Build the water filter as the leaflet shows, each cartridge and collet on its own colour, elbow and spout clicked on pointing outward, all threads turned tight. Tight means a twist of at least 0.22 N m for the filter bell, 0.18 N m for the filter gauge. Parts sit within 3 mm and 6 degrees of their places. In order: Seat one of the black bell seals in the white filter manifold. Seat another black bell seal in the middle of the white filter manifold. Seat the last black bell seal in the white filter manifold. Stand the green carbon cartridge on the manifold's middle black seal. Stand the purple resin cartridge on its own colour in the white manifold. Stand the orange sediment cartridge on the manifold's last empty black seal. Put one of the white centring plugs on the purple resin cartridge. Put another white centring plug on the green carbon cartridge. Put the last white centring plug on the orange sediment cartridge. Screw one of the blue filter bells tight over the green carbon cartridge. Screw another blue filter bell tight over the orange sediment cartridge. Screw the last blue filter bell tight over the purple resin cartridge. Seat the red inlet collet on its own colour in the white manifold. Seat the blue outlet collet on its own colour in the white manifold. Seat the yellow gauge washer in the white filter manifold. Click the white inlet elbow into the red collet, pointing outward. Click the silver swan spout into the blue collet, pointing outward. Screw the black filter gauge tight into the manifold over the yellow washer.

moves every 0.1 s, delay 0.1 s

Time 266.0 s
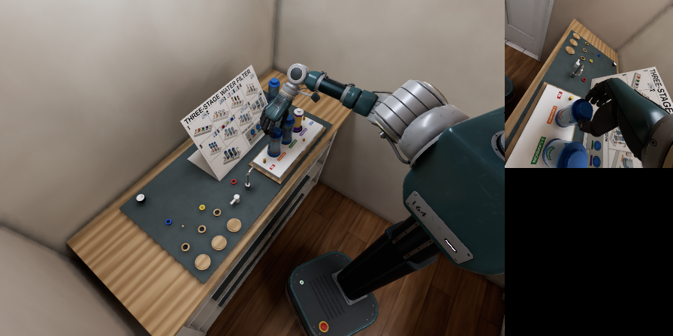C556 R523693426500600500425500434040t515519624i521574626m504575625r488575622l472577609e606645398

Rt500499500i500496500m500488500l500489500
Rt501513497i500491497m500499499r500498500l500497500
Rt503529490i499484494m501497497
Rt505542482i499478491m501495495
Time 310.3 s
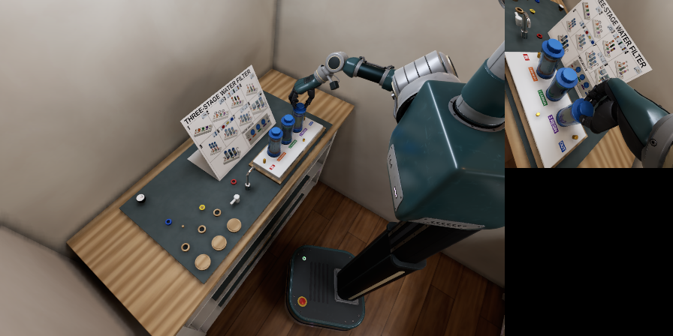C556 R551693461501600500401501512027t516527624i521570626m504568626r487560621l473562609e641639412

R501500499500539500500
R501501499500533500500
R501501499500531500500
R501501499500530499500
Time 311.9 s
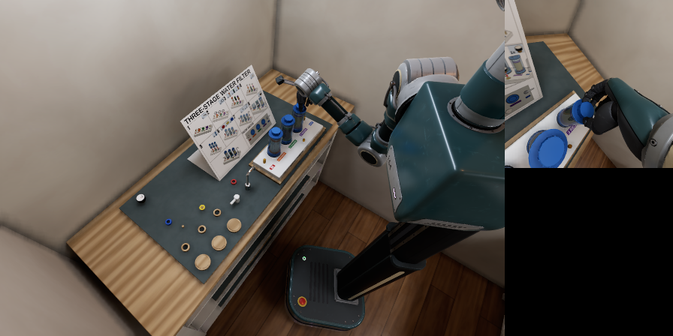C556 R551693461499600501533500594024t507527623i527565626m504567625r487560621l473562609e603672385

hold
hold
Rt518541481i501474490m501488495
Rt518540482i502476491
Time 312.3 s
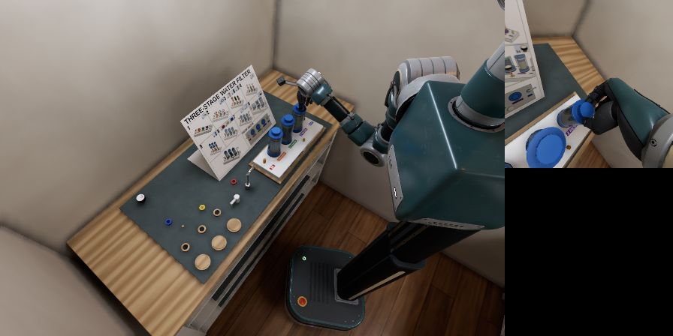C556 R551693462499600501523499597026t509526624i518568626m503566625r487560621l473562609e606671385

R502499498500502500500t509520495i500488497m501494498
Rt498500500i497499500m499500500
R501499499500503500500t498498500i497500500m499501500r500501500l500501500
R501499499t499498500i498501500m499501500r500502500l500502500
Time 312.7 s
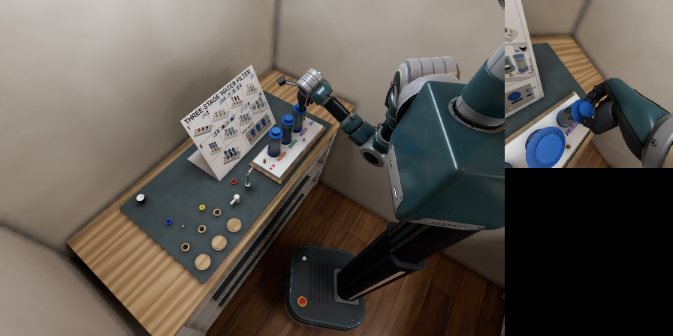C556 R551693461499600501524499597029t509524624i520569626m504567626r487560621l473562609e606672384

Rt500498500i499502500m500502500r500503500l500503500
Rt500497499i499503499m500503499r500504500l500504500
Rt503493500i500507499m500508500r500512500l500512500
Rt504492500i501509499m500509500r500515500l500513500
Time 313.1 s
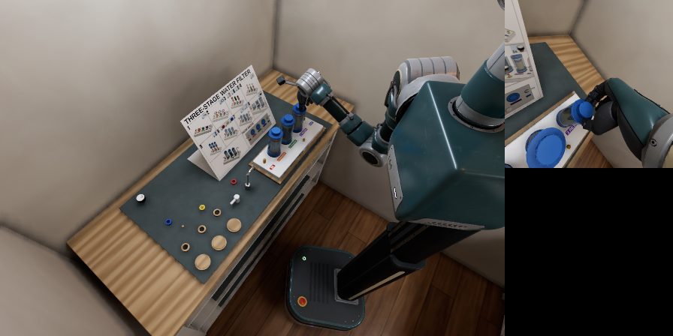C556 R551693461499600501526499597033t509522624i519572626m503569625r487563621l472565609e605672384

Rt505495501i502505500m501506501l500512500
Ri502501500m501503500
R499500500t502501500
hold
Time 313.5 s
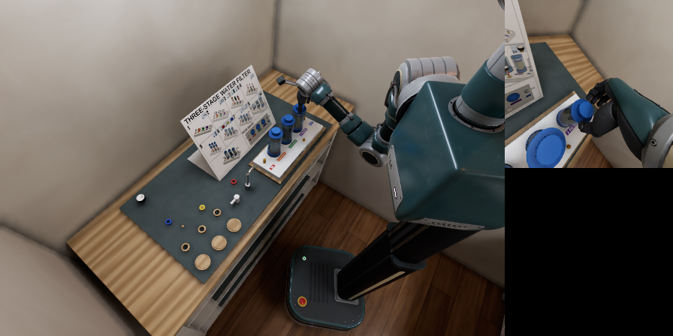C556 R551693461499600501526500597048t513515624i520579626m504577626r487577621l472579609e605672385

Rt501501500
hold
Ri500499500
R501498499
R501495499
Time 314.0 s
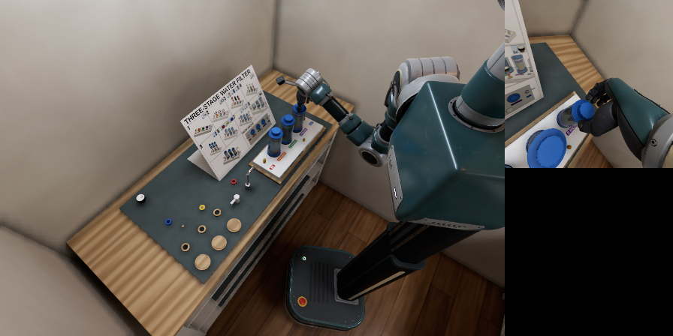C556 R551693462499600501526500597046t515516624i521578626m504578625r487578621l472579609e605672385

R501491499
R500490498
R500491498
hold
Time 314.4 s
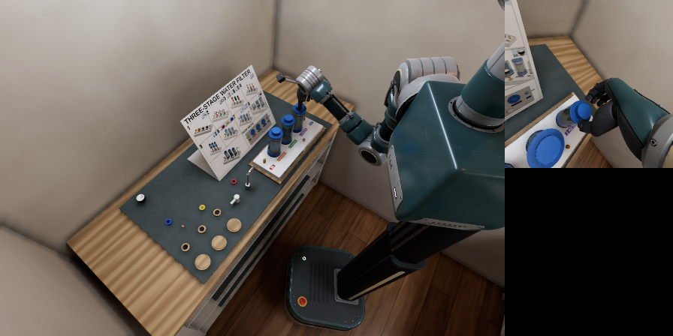C556 R551690462499600501526499597046t515516624i521577626m504578625r487578621l472579609e605671385

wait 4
R501500499
hold
hold
hold
Rt500499500i500502500m500498499
Rt500492501i499510501m500486493r500493498l500498500
Rt500482501i497520501m501471476r501474486l503482496
